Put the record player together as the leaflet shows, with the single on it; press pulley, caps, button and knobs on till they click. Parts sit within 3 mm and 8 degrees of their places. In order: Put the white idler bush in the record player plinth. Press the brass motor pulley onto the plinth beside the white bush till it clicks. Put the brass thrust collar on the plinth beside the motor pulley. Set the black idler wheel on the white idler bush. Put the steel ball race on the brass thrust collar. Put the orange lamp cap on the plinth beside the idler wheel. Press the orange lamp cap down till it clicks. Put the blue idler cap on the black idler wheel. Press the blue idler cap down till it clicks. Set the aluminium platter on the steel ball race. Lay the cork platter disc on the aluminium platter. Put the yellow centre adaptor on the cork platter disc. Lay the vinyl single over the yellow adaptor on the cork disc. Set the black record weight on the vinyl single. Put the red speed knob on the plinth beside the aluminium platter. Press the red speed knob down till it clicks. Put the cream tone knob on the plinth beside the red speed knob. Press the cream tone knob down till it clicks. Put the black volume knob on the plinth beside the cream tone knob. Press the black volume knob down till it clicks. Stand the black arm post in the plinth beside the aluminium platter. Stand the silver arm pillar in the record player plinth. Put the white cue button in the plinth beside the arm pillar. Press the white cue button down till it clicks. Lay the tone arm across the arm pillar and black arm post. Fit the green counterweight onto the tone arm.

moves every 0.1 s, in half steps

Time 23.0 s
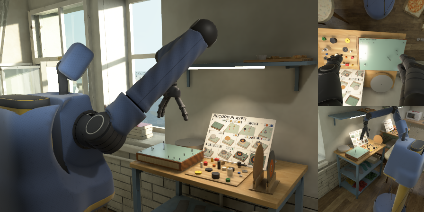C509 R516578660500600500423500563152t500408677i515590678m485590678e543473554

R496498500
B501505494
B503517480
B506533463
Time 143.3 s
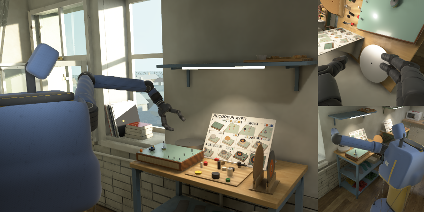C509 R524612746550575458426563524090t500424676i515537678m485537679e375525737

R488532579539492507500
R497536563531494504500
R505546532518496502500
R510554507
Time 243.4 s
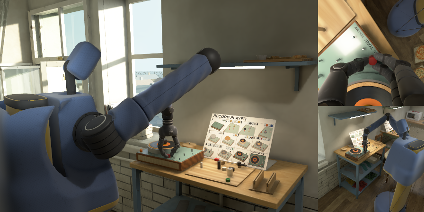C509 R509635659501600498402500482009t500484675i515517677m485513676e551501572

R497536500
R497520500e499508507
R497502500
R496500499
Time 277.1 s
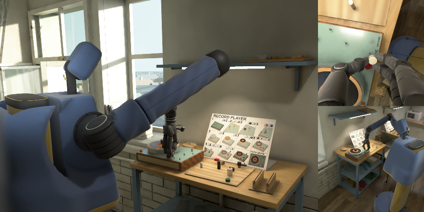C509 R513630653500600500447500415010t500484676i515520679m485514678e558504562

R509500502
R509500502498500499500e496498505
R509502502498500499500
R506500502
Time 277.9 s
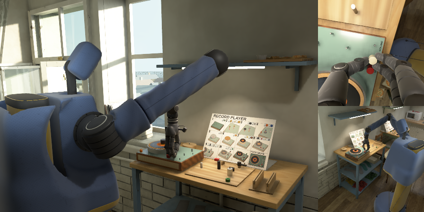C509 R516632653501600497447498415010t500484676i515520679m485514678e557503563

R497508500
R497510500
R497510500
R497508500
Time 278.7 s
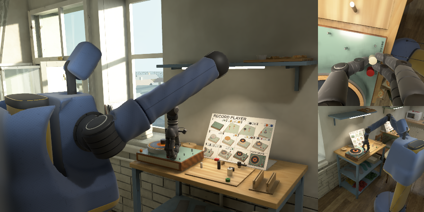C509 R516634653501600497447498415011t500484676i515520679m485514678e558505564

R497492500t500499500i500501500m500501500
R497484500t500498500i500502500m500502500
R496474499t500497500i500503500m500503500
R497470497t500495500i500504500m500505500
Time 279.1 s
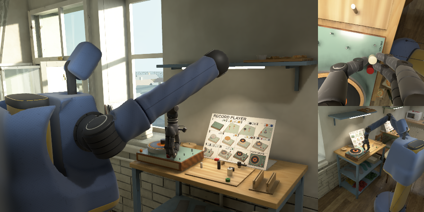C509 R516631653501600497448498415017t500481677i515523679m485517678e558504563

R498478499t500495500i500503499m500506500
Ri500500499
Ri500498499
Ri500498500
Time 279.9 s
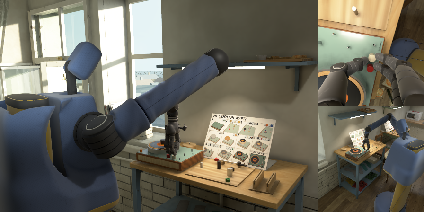C509 R516629653501600497448499415016t500481677i515520678m485518678e557502562

Rt500505500i500495500m500495500
Rt500505500i500495500m500495500
Rt500505500i500495500m500495500
Rt500505500i500495500m500495500
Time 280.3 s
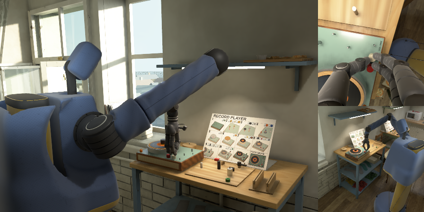C509 R517629653501600497448498415003t500488677i515513678m485512678e557502562

Rt500505500i500495500m500495500
Ri500495500m500495500
Rt500501500i500499500m500499500
Rt500511495i500492497m500492497
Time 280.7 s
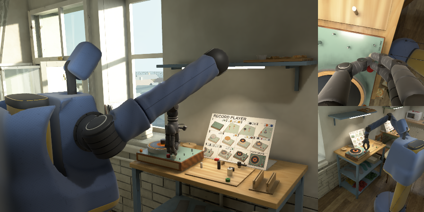C509 R516629653501600497448498415000t500491677i515509678m485508678e557502562

Rt500526485i500481490m500481490
Rt500537474i500470483m500470482
Rt500531479i500475486m500474485
R497502500t500524484i500481490m500480489
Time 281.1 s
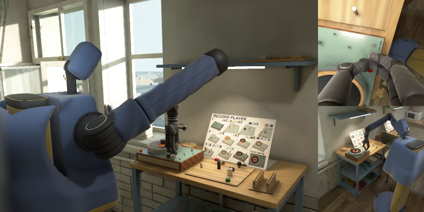C509 R516629653501600497448498415000t500498673i515505676m485504676e557502562

R497508500t500518488i500486492m500484492
R497516500t500513492i500490495m500489495
R497522500t500507495i500495497m500493497
R498532499t500521486i500484491m500483491e504518511
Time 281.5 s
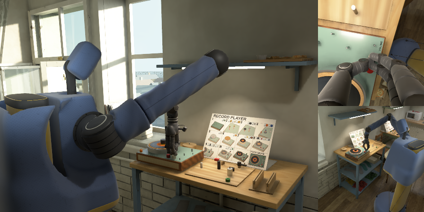C509 R516631653501600498447499415000t500497673i515505675m485504675e558503563

R498540499t500534474i500473484m500472483
R497540500t500534475
R499536502t500533476i500473485m500472485
R499512502t500532477
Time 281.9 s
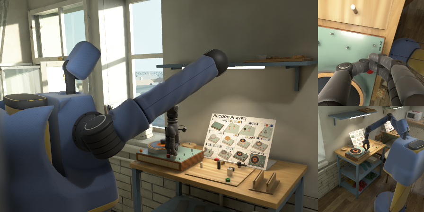C509 R516631653501600498447499415000t500499671i515504674m485503674e558503563

R499490502
R499486502t500533477i500473485m500472485
hold
hold
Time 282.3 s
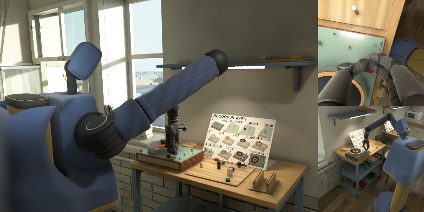C509 R517630654501600497448498415000t500499672i515504675m485503675e557503563

Ri500472484
Rm500471483
hold
R503488500t500528480i500477487m500476486
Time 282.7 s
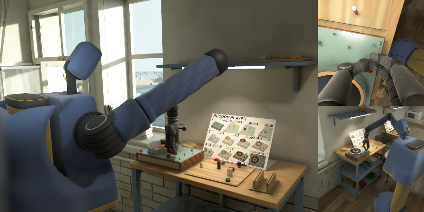C509 R517630653501600497448498415000t500499672i515504675m485503676e557502563

R511468496t500509492i500494495m500493495
R534456489500508500500t500485502i500513502m500513502
R568462480500520500500t500476503i500520503m500521503e516490451
R594476473501530498500t500477504i500520504e524498442
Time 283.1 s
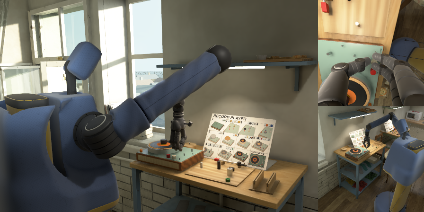C509 R527622650501600498440499420011t500483674i515517677m485517677e559499556

R608488471501534498500t500486503i500512502e531510440
R611496471500534500500m500504501e531518443
R612498470500534500500t500500501i500501500m500501500e528520446
R612498470501532498500i500499500e526520449
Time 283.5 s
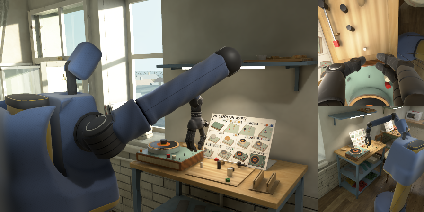C509 R551621644500600498422499438027t500475676i515524678m485524679e565502543

R612496470501532498500m500499500e523518452
R610498468501532498500m500499500e521520458
R612498470501532498500e519520464
R612504470500534497500t500501500i500499500
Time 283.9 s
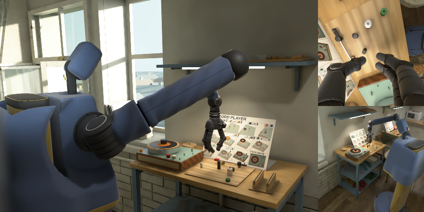C509 R576622638499600499409499458025t500475677i515523678m485523678e569505533

R609510470500538497500
R597530473501532498500
R573556479503520497500
R544566487501510496500
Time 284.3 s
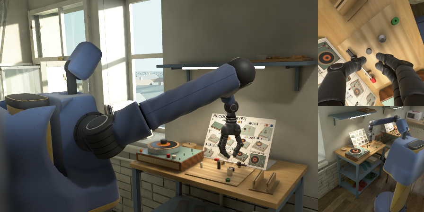C509 R595630632499600500403499476024t500476677i515522678m485523678e574513529

R517558495e512534510
R500536500e505520509
R496514502
hold
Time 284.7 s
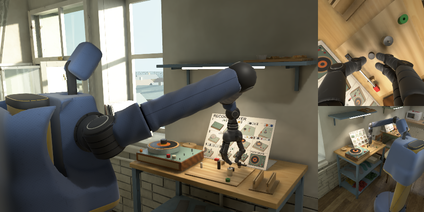C509 R596637632500600500403500477024t500476677i515522678m485523678e575517529

R497496500500500500500
hold
hold
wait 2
R494496501
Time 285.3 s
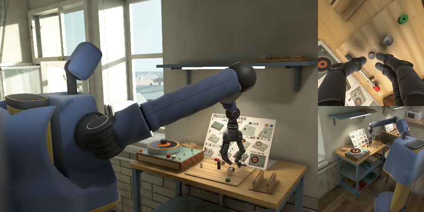C509 R596637632500600500403500477024t500476677i515522678m485523678e575517530

hold
hold
hold
R497520500
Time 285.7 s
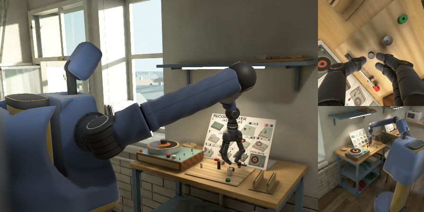C509 R596637632500600500403500477024t500476677i515522678m485523678e575517530

R499542502
R499550502
R499538502
R497520500
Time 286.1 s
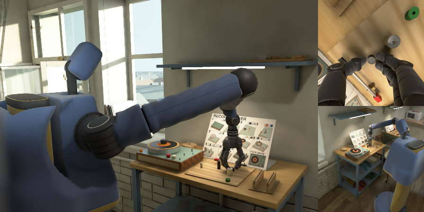C509 R596647632500600500403500477024t500476677i515522678m485523678e577522531

R497504500
hold
hold
Rt500504500i500496500m500495500
Rt500505500i500495500m500494500
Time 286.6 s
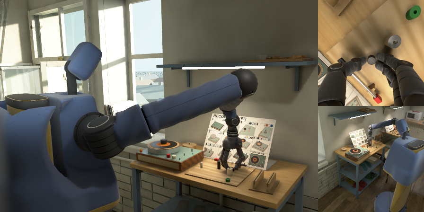C509 R596648633500600500403500477023t500477677i515522678m485522678e577523531

Rt500505500i500495500m500494500
Rt500505500i500495500m500494499
Rt500499500i500499500m500494500
Rt500499500m500494500
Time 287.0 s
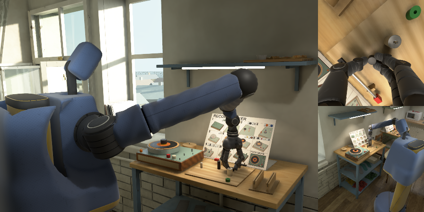C509 R596648633500600500403500477014t500480677i515518679m485516678e577523531

Rt500506498i500495498m500496499
Rt500513496i500491497m500495497
R497494500t500513495m500495497
R496470499i500491497m500493497
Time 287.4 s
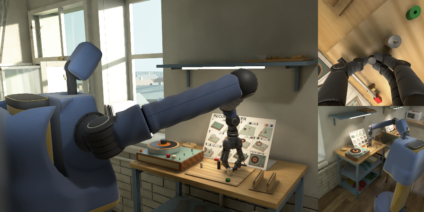C509 R596647633500600500403500477012t500482677i515518678m485515678e577523531

R493442499i500490497e491470495
R476412504500498500500e484452495
R453400511500492500500e481448498
R419418517500478500500t500511496i500489496m500492497e481452505
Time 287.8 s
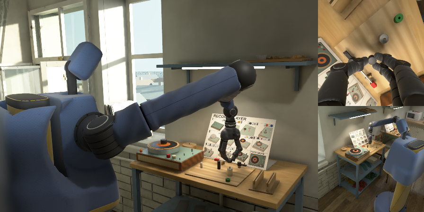C509 R593635633500600500403500476011t500482676i515518679m485515678e574513529

R390450522499464502500t500512495i500488495m500491496e480462515
R375478525499458502500t500514495i500487495m500490496e483474525
R369490525500458500500m500489496
R367498524500460500500t500514494
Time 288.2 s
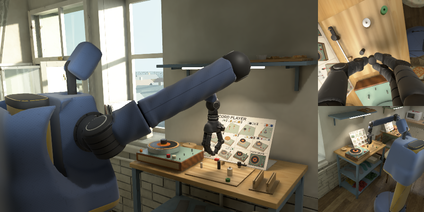C509 R567625638501600500414501449011t500483676i515518678m485514678e570506533

R366498526499462502500i500487495
R369498525499462502500e481488549
R368498527500460503500e478486552
R373500523500458503500e477488554
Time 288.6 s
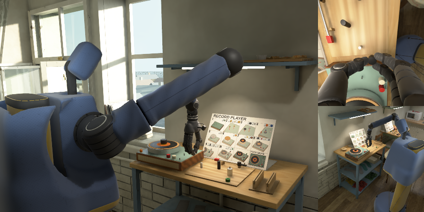C509 R543626642501600500429501430011t500483676i515518678m485514678e565502543

R383504521499460502500e479494555
R412516516499474502500e486506546
R443522510500490503500t500512496i500488496m500491497e495516532
R473514504t500510496i500490496m500492497
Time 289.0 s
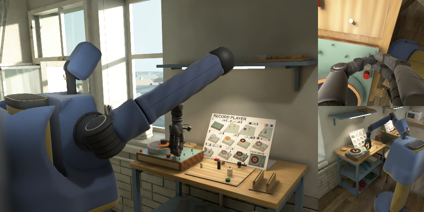C509 R521629646501600500447500415011t500483676i515518678m485514678e561502553

R490504502502500501500m500493497
R497498500t500510496
Ri500490497
hold
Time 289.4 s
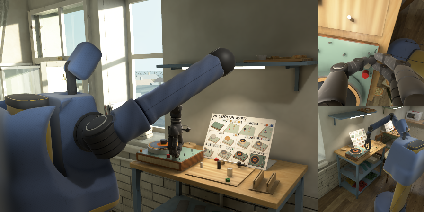C509 R520629646500600500448500415011t500482676i515518678m485514678e561502553

R502498501499500502500
R507500501
R510500500
R509500502497500500500
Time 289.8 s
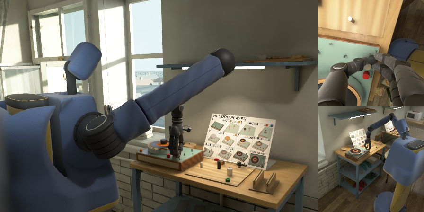C509 R521630646499600500448499415011t500482676i515518679m485515678e562503553

R509500502
R509500502
R509500502
R504502501
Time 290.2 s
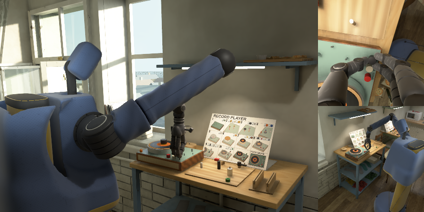C509 R524630647499600499448498415011t500482676i515518679m485515678e562503553

R500504500
R497504500
R497506500
R497508500
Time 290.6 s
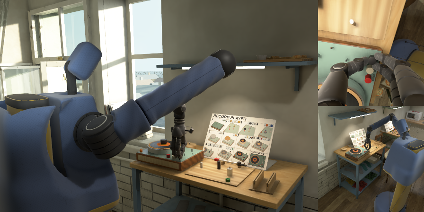C509 R524632647499600499448498415011t500482676i515518679m485515678e562504553

R497508500
R496508499
R496508499
R497506500
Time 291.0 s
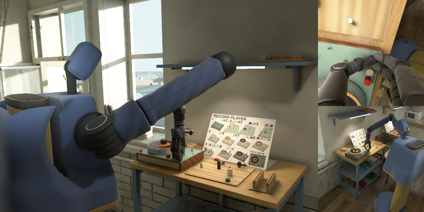C509 R524634647499600499448498415011t500482676i515518679m485514678e563506554

hold
Rt500511496i500488496m500492497
Rt500513495i500487495m500491496
Rt500511496i500489496m500492497
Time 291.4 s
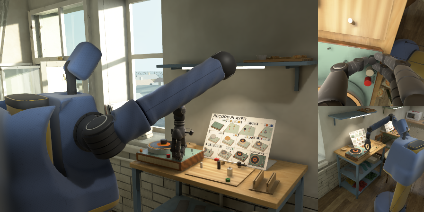C509 R524634647499600499448498415011t500482676i515517678m485514678e563506554

R497498500t500504499i500496499m500497499
R497496500t500499500i500501500m500501500
R497490500t500498500i500502500m500502500
R497482500t500497500i500503500m500503500
R497474500t500496500i500504500m500504500
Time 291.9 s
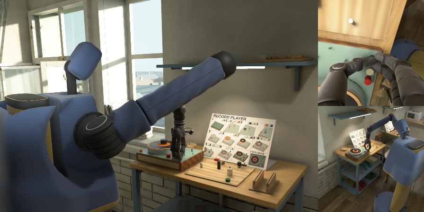C509 R524632647499600499448498415016t500480677i515520679m485517678e563505554

R498472499t500496500i500504500m500507500
R500480500t500498500i500502500m500505500
hold
R496498502
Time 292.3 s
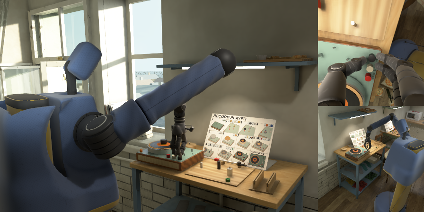C509 R525629647499600499447498415024t500476677i515523679m485522678e562503552

hold
hold
hold
Rt500506500i500494500m500495500
hold
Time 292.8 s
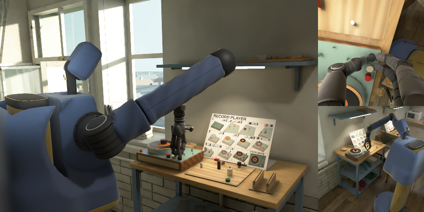C509 R524629647499600499448498415022t500477677i515522679m485522678e562503552

Rt500506500i500494500m500495500
Rt500506500i500493499m500495500
Rt500506500i500493499m500495500
Rt500506500i500494500m500495500
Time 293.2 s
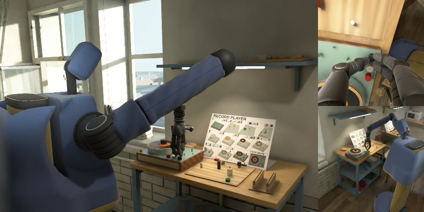C509 R525629647499600499448498415007t500486677i515514678m485515678e562503552

R497502500t500506500i500495500m500495500
R497508500i500495500m500495500
R497516500m500495500e502508507
R497524500t500505498i500497499m500497499
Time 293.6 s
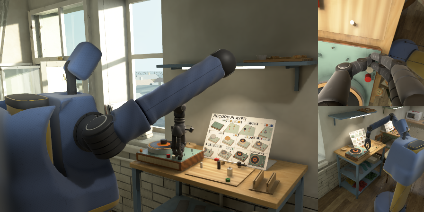C509 R525630647499600499447498415000t500491677i515508678m485511678e562503553

R497534503t500517491i500488495m500487494
R499542502499500502500t500532480i500476488m500475486
R500542500t500540470i500469482m500466479
R498534496t500538472i500472484
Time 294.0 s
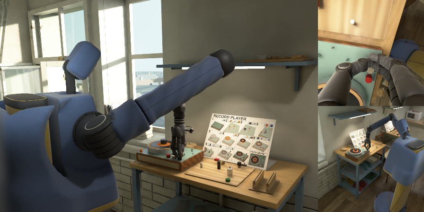C509 R525631647499600499447498415000t500495674i515502674m485512678e562504554

R497512495t500537473i500474485
R496488492t500535475i500475486m500472483
R495482491m500475485
hold
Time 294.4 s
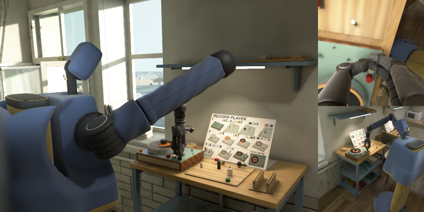C509 R525630647499600498448498415000t500498673i515502674m485503675e562504553

Ri500474485
hold
hold
hold
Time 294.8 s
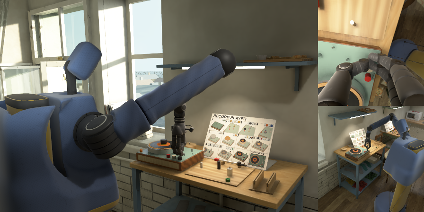C509 R524629647499600498448498415000t500498673i515502674m485503675e562503553

hold
R499498502
Rt500529479i500478488m500479487
R497500500t500524483i500482491m500483490
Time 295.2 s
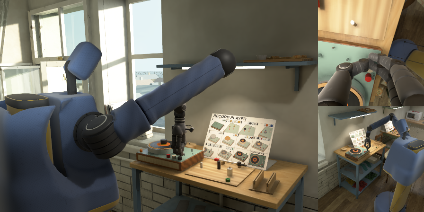C509 R525629647498600498448497415000t500498673i515502674m485503675e562503553

Rt500519487i500487493m500487492
Rt500514491i500491496m500491495
R506490499t500511492i500494497m500494496
R523476498t500498498i500505501m500504500
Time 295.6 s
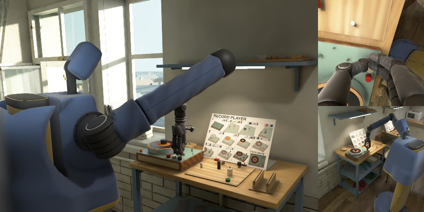C509 R526629647498600498448497415000t500496673i515504674m485505675e562503553

R548470495t500483502i500517504m500515503e503486471
R579476492501500498500t500478503i500521505m500519504e507490462
R604486489m500515503e516500459
R615494488501500498500t500491502i500508501m500507501e519508461
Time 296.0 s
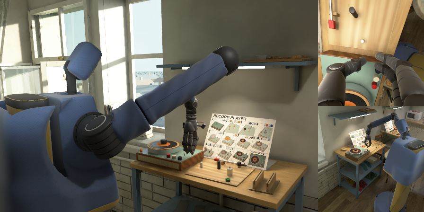C509 R544625645499600499448498415024t500475675i515523679m485522678e564501545

R618498487t500498501i500502500e516512467
R617498489t500501501i500499500e514512473
R611502490503500497500m500499500e513514477
R604508489t500502500i500498500
